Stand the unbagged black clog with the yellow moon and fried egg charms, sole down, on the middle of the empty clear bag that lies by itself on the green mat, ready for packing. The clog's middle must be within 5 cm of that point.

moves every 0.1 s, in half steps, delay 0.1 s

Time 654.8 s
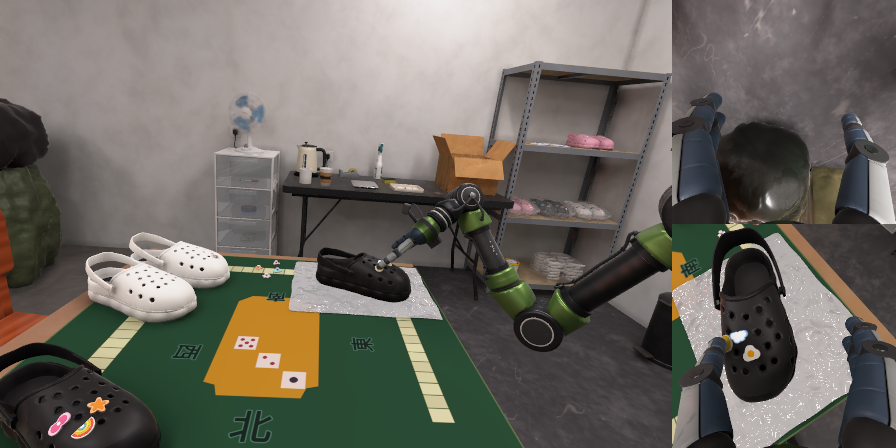C517 R543591477440574529544501590126t500425646i512574647m488574646e630613440 L550709296480598499598520503126t500575645i512426647m488426647e622612298

R503502497
R503502497
R503502497503500499500
R503502497
hold
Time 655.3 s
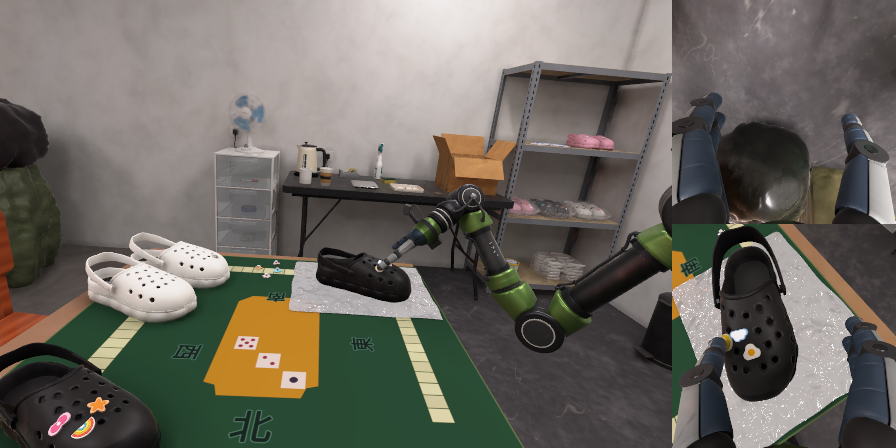C517 R543591477440574529544501590126t500425645i512574647m488574646e630613440 L550709296480598499598520503126t500575645i512426647m488426647e622612298

hold
hold
hold
R501496498
R501492498
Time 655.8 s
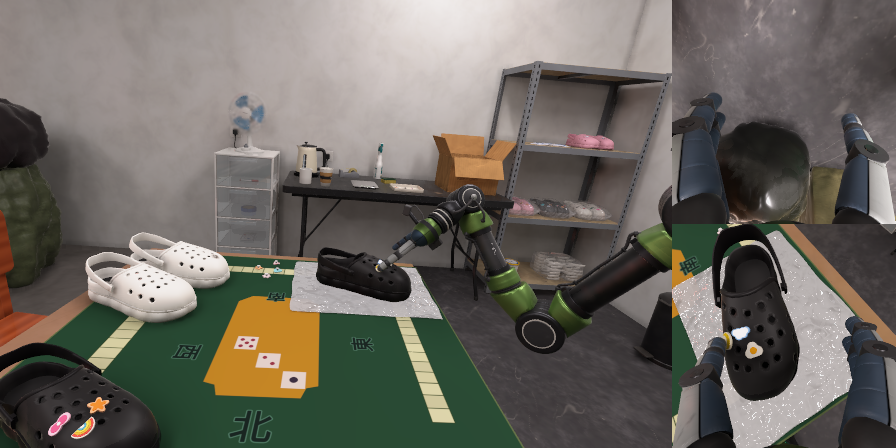C517 R543591477440574529544500590126t500425645i512574647m488574647e630613439 L550709296480598499598520503126t500575645i512426647m488426647e622612298

R500490500
R499488504
R496486509t500500499
R496484516t500499500
R494486517
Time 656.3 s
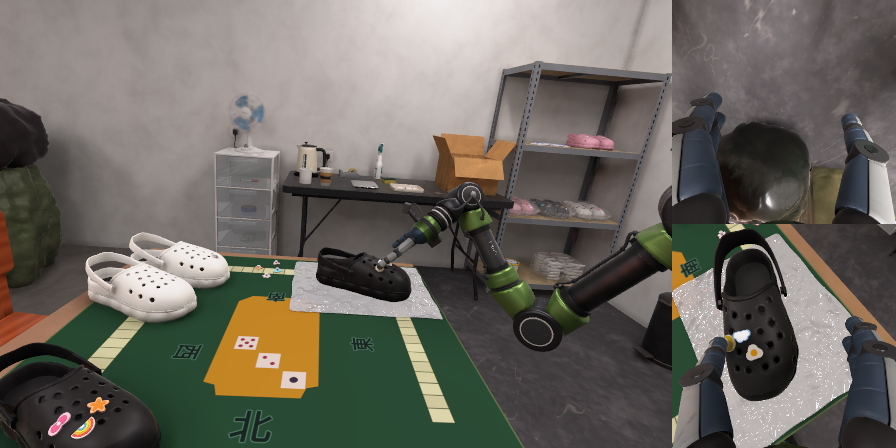C517 R543589478440574530544500590126t500426646i512574647m488574646e629612441 L550709296480598499598520503126t500575645i512426647m488426647e622612298

R494490517
R495496513
hold
R499498504
R500498500
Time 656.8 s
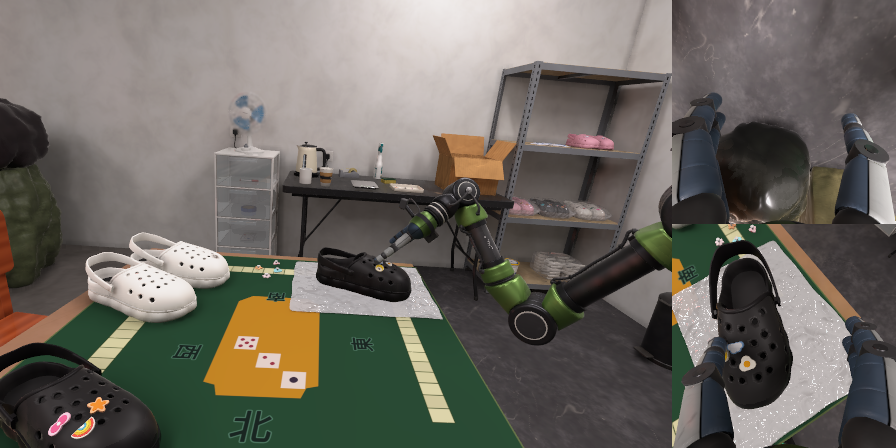C517 R541588481440574530544500590126t500425646i512574647m488574647e628610443 L550709296480598499598520503126t500575645i512426647m488426647e622612298

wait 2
R503500499
R502502501
R502502501
R503502499
R503502497t500501500
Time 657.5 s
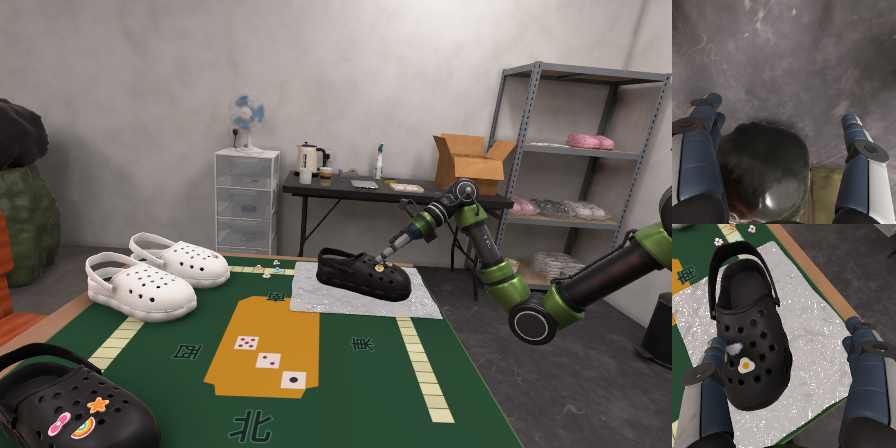C517 R541589481440574530544500590126t500424646i512574647m488574647e628610443 L550709296480598499598520503126t500575645i512426647m488426647e622612298

R503502497
R504502495500500500500
R504502495t500501500
hold
hold
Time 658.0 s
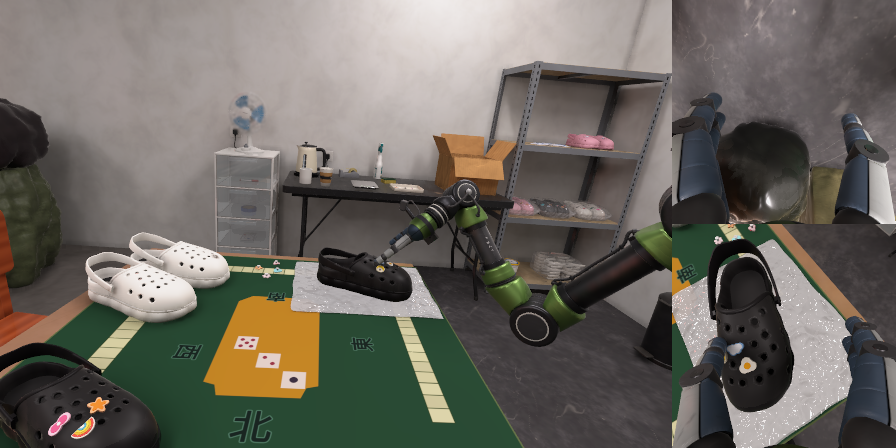C517 R542589481440574530544500590126t500425645i512574647m488574647e628611442 L550709296480598499598520503126t500575645i512426647m488426647e622612298

hold
hold
hold
R501494496
R500490494
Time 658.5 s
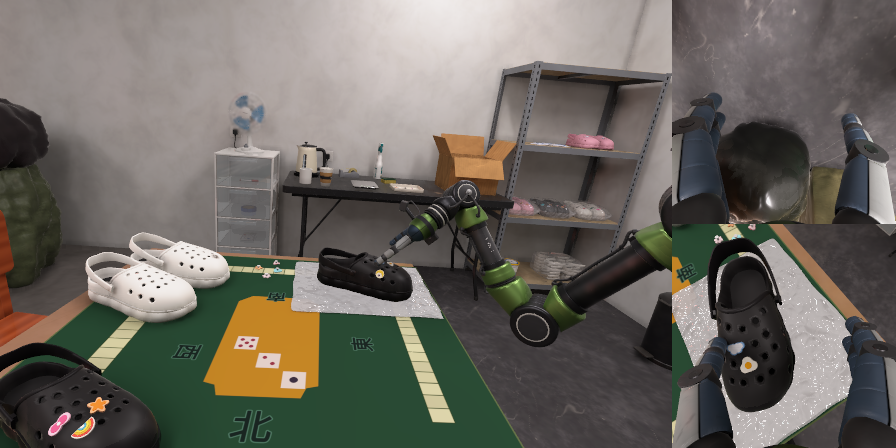C517 R542590481440574530544500590126t500425645i512574647m488574646e628611442 L550709296480598499598520503126t500575645i512426647m488426647e622612298

R503490486
R505494481
R506502474t500499500
R503512471
R500520472
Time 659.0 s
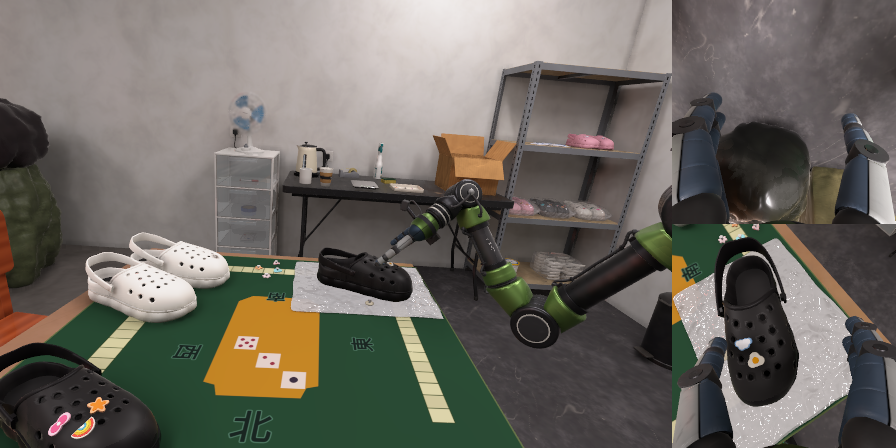C517 R542589478440574530544500590126t500425645i512574647m488574646e628612441 L550709296480598499598520503126t500575645i512426647m488426647e622612298

R499522474
R501522481
R501518487
R502512494
hold
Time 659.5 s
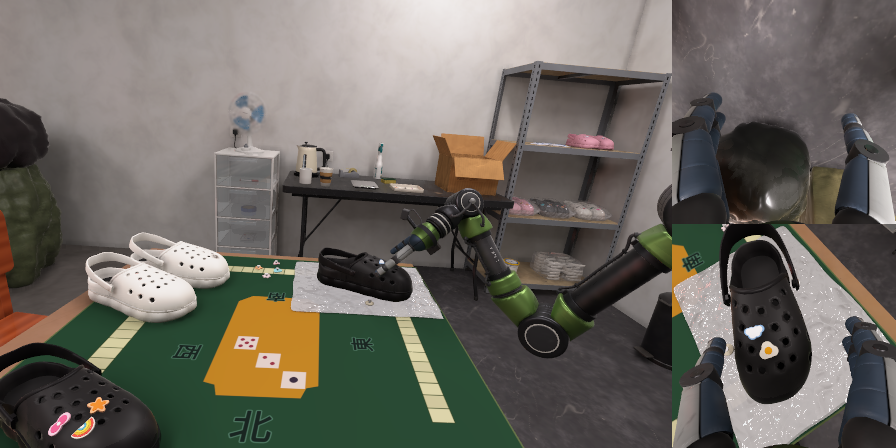C517 R542594473440574530544500590126t500424645i512574647m488574647e631614437 L550709296480598499598520503126t500575645i512426647m488426647e622612298

hold
hold
R500480494497500501500t500505500i500496500m500496500
R495458485494500504500t500513500i500488500m500488500
R485426462483502511500m500488500
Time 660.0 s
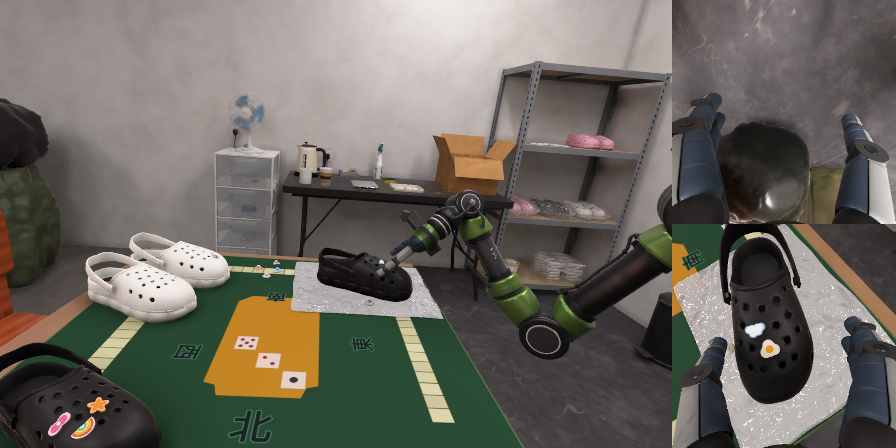C517 R541593472440574529544501590126t500428646i512571647m488571647e631615436 L550709296480598499598520503126t500575645i512426647m488426647e622612298

R474404439470504516500t500511500i500490500m500489500
R464392414455504523500t500511500i500490500m500489500
R459396399442502527500t500511500i500489500m500489500
R463404390434498526500t500511500i500490500m500489500
R467410389431494525500t500511500i500490500m500489500
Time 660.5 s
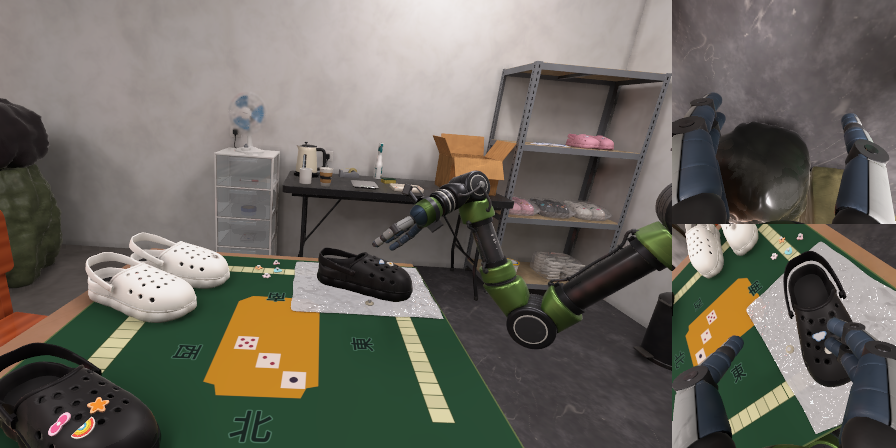C517 R534572456429570509544533583089t500446646i512553647m488552647e623610439 L550709296480598499598520503126t500575645i512426647m488426647e622612298

R477414393428492522500t500511500i500489500m500489500
R483416399426488521500t500511500i500489500m500488500
R491416405425486516500t500511500i500489500m500488500
R498418411426484515500t500512500i500488500m500488500
R503420420425482512500t500512500i500488500m500488500
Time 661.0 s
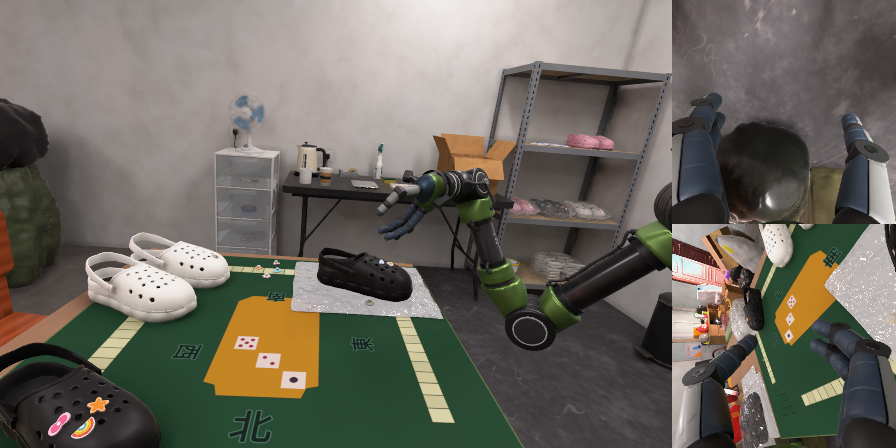C517 R529553432421552468530579554056t500463646i512537647m488535647e621609436 L550709296480598499598520503126t500575645i512426647m488426647e622612298

R508420428425480510500t500513500i500487500m500488500
R512422440429480507500t500505500i500495500m500497500
R514426452434480505500t500509497i500492498m500493498
R513442466447484503500t500504500i500496500m500496500
R512460479463488503500t500507498i500494499m500494499
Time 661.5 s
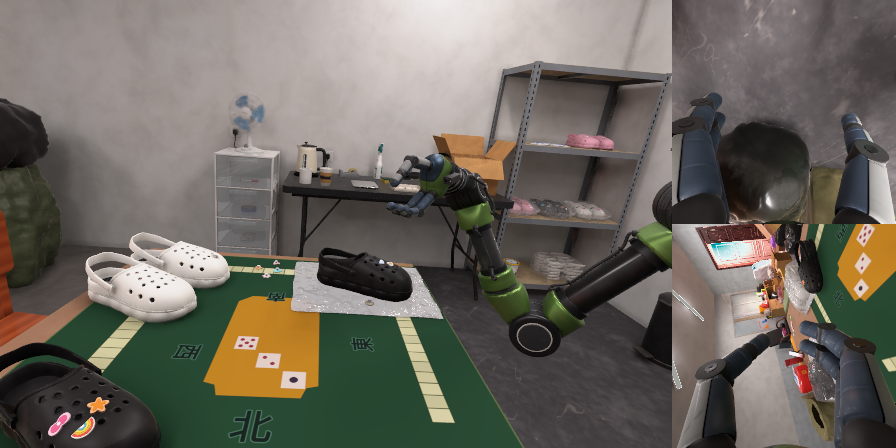C517 R530535417426521436520598509028t500478645i512523646m488523646e621610432 L550709296480598499598520503126t500575645i512426647m488426647e622612298

R509478488480494503500t500515495i500488497m500488497
Rt500502500i500497500m500498500
Rt500495502i500502501m500502501
hold
Rm500503501
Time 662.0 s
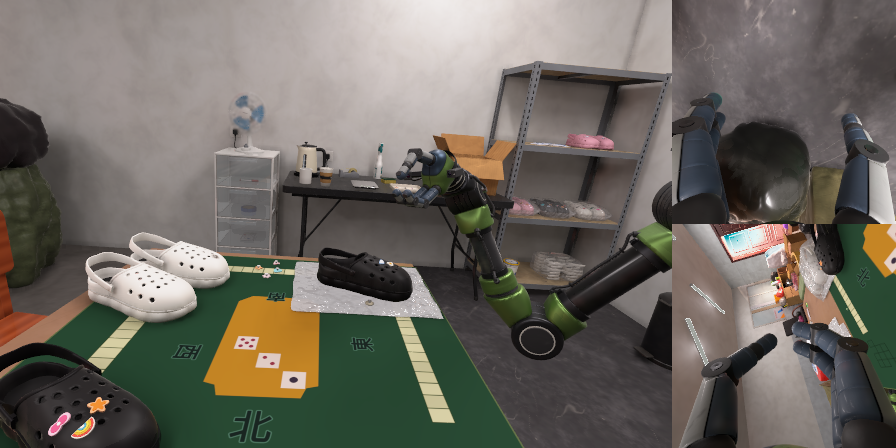C517 R532531415428512431519598497019t500482645i512518646m488518646e621611431 L550709296480598499598520503126t500575645i512426647m488426647e622612298

Ri500501500
R503494497496498500500
R507482492485494499500
R515464484470486499500
R522442481454478502500
R533422481437470502500
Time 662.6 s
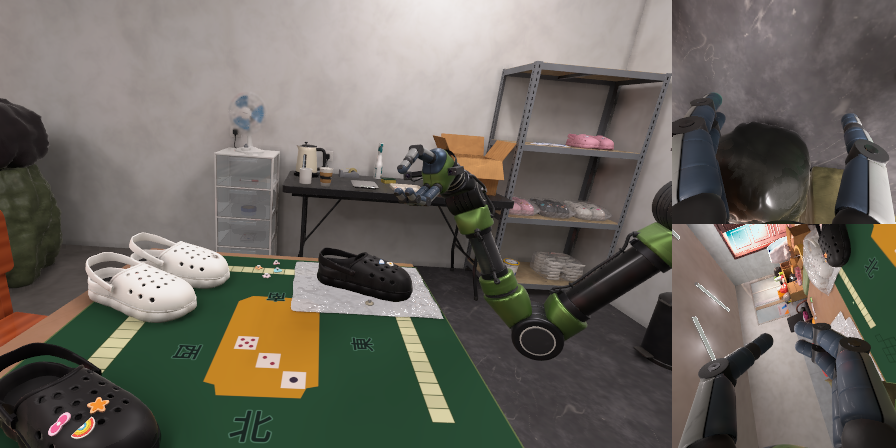C517 R532528413431506428519598490024t500479645i512520646m488520647e621611431 L550709296480598499598520503126t500575645i512426647m488426647e622612298

R542406486421460500500
R552394498408450499500
R556390521396442499500
R555392547387434498500
R551404575380430499500
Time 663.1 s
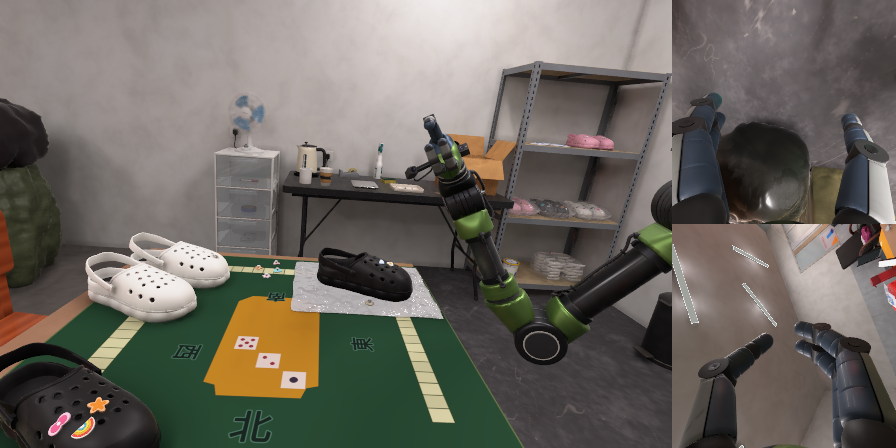C517 R542507412456458420531576443024t500479645i512520646m488520647e621612427 L550709296480598499598520503126t500575645i512426647m488426647e622612298

R539424600376426500500
R525452621374426499500
R506484631374426499500
R489516629378432500500
R476544619387440500500
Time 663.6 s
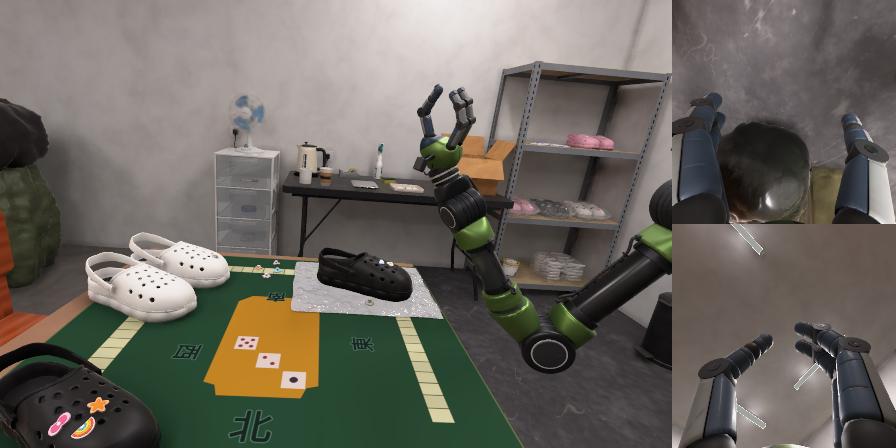C517 R550491435489404474570510430024t500479645i512520646m488520647e622613422 L550709296480598499598520503126t500575645i512426647m488426647e622612298

R465564602396448499500
R460574581409456497500
R463574559422464496500
R470566540439474496500
R478548524458484497500
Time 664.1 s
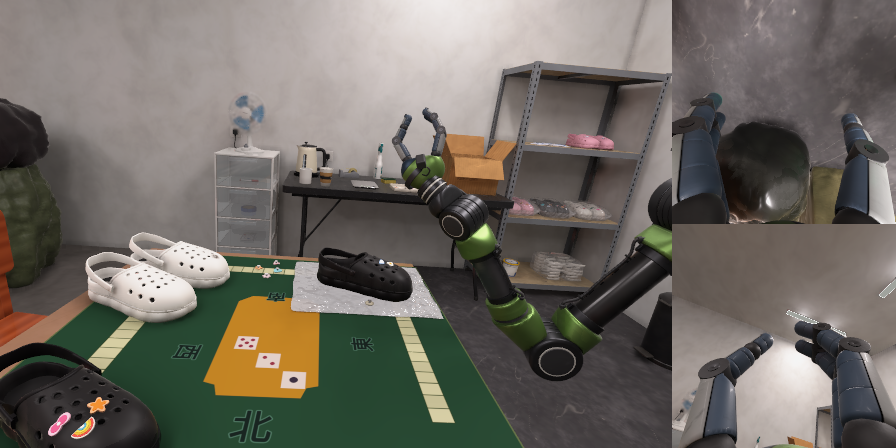C517 R542506460484414548592469475024t500479645i512520646m488520647e623614418 L550709296480598499598520503126t500575645i512426647m488426647e622612298

R489528513477492500500
R496510505489496500500
hold
hold
hold
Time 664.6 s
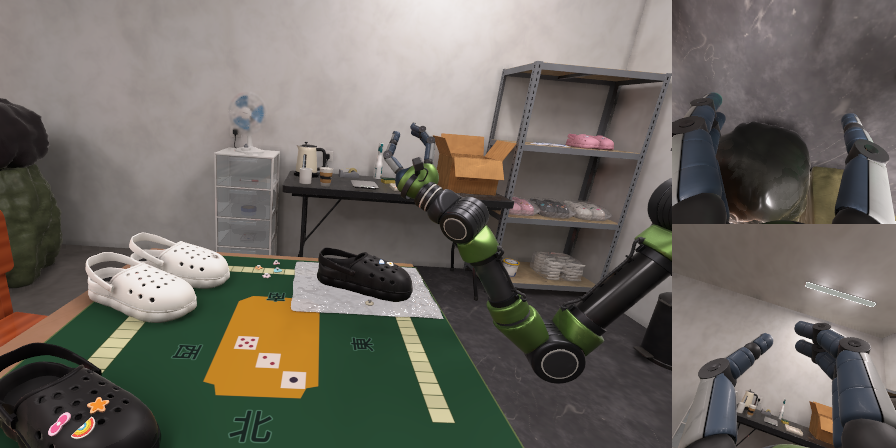C517 R539512462480422559593465486024t500479645i512520646m488520647e623614417 L550709296480598499598520503126t500575645i512426647m488426647e622612298

R499508504492498499500
R493520508482494497500
R483544511465490495500
R476566512451484494500
R469588508439482492500
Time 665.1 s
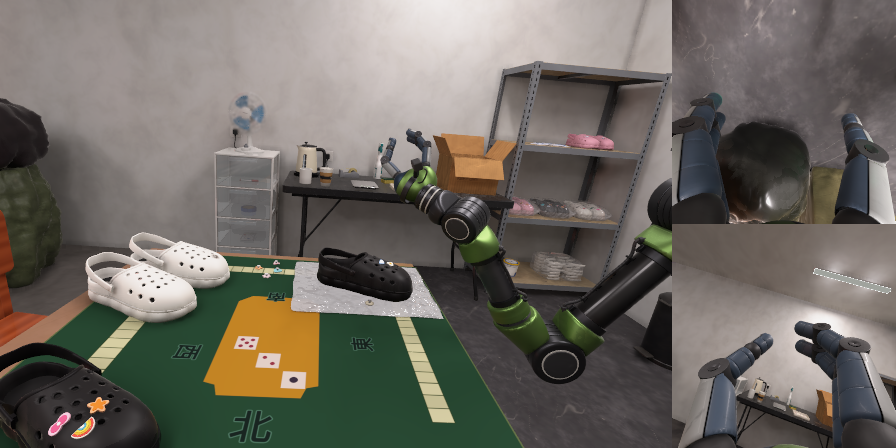C517 R537519464475434571592462497024t500479645i512520646m488520647e622614416 L550709296480598499598520503126t500575645i512426647m488426647e622612298

R469602503433482490500
R469612490430484486500
R470618482430484482500
R475626471431486480500
R480630462433488479500
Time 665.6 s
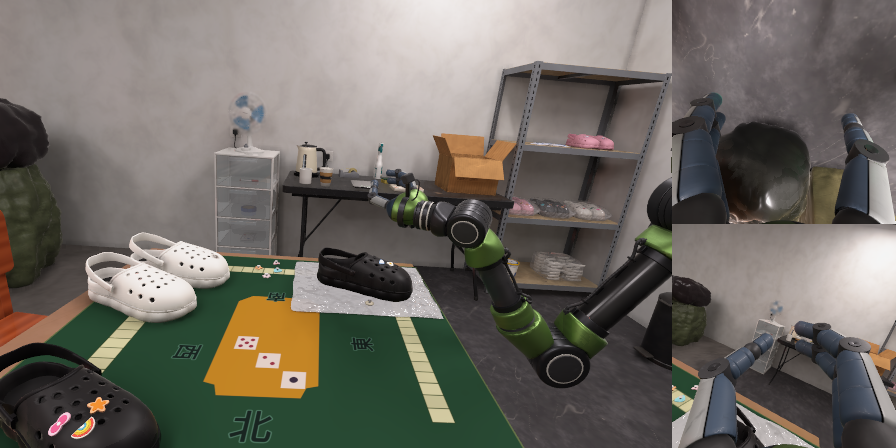C517 R530542464461476589587460527024t500479645i512520646m488520647e622614414 L550709296480598499598520503126t500575645i512426647m488426647e622612298

R489636455436490476500
R495636451439492475500
R502636449442494473500
R508636452446496473500
R511640461454498474500
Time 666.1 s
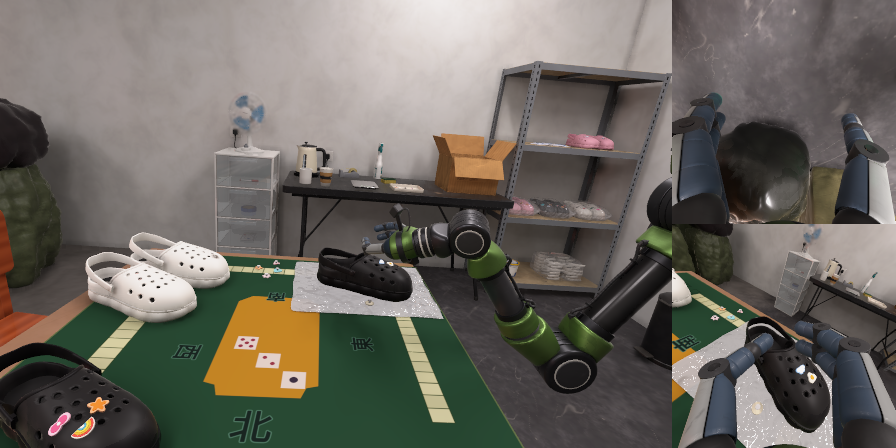C517 R527574453455526586578464551024t500479645i512520646m488520647e625616412 L550709296480598499598520503126t500575645i512426647m488426647e622612298

R511638472462498477500
R508618490472500483500
R506590502483500489500
R503554508
R502528505
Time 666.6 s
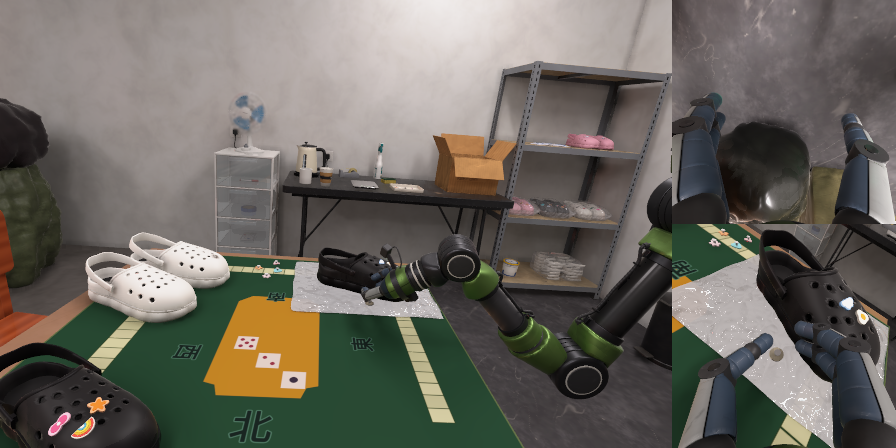C517 R529601449460551576573466560024t500479645i512520646m488520647e632619412 L550709296480598499598520503126t500575645i512426647m488426647e622612298

R501510503
hold
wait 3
R502498501499500502500t500502500i500498500m500498500
R502502501499502504500t500504499i500497499m500496499
R500506500495504507500t500502500i500498500m500498500
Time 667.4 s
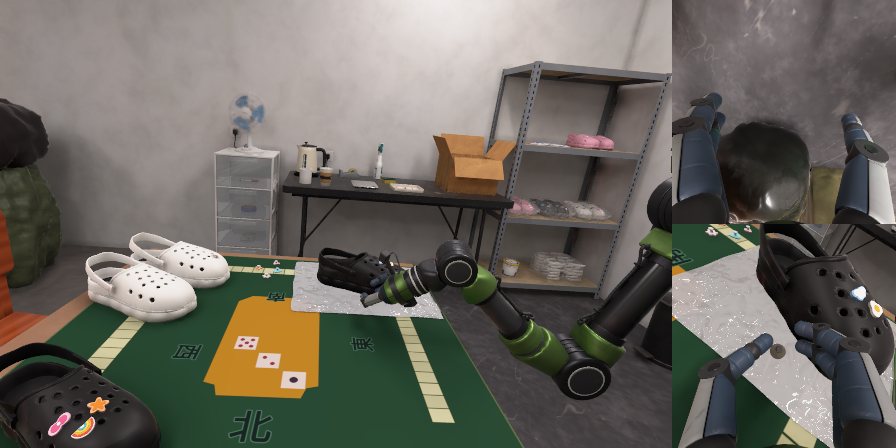C517 R528604450460551576572467560023t500479645i512520646m488519647e633620412 L550709296480598499598520503126t500575645i512426647m488426647e622612298

R500510500t500505498i500496499m500495499
R500512500t500499500i500501500m500501500
R502512501t500499501i500500501
R502510501i500501501m500502501
R503508499
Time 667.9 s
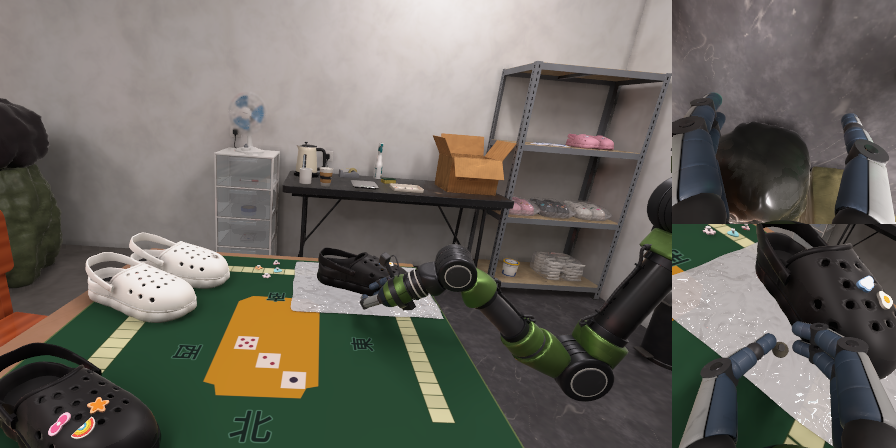C517 R528606450460552576574470560018t500482645i512517646m488517646e635620412 L550709296480598499598520503126t500575645i512426647m488426647e622612298

R503506499
R501504498
R500502500
R500502500
hold
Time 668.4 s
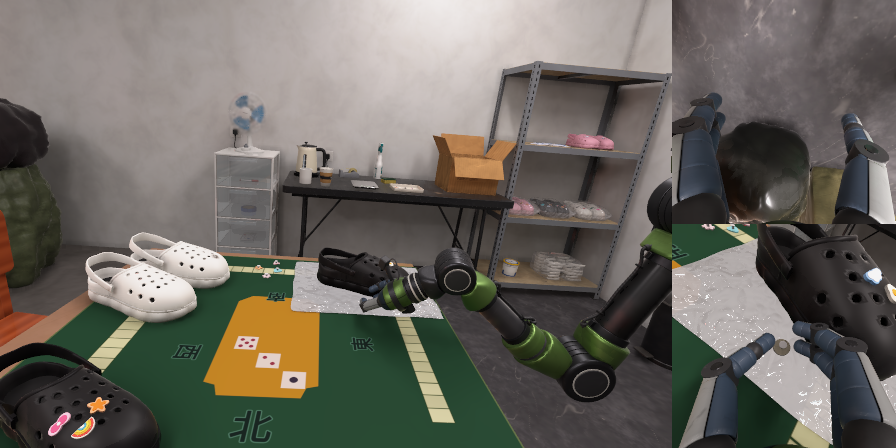C517 R528608450460552576574470560019t500481646i512518647m488518647e636621412 L550709296480598499598520503126t500575645i512426647m488426647e622612298

R502502501
hold
hold
R503502499
hold
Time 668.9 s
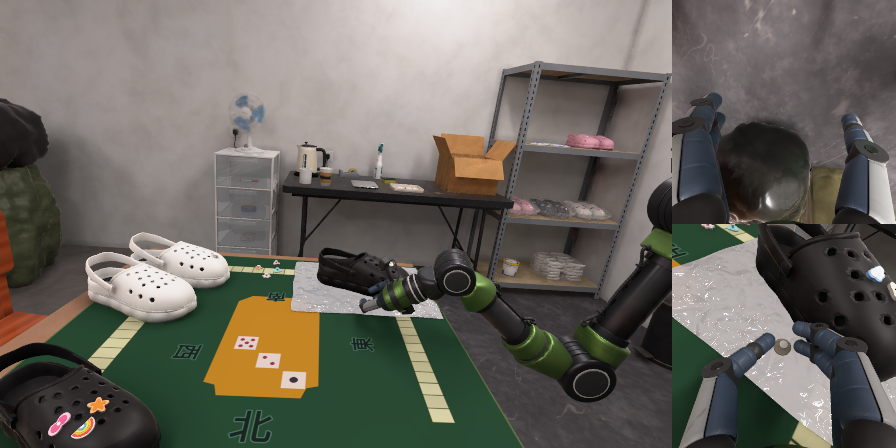C517 R528608450460552576574470560019t500482646i512518647m488518647e636621412 L550709296480598499598520503126t500575645i512426647m488426647e622612298

hold
R502498501t500499500
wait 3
Rt500499500
hold
Rt500502500i500496500m500496500
R503500499499500504500t500504501i500495500m500494500
R503502497495500507500i500495500m500494500
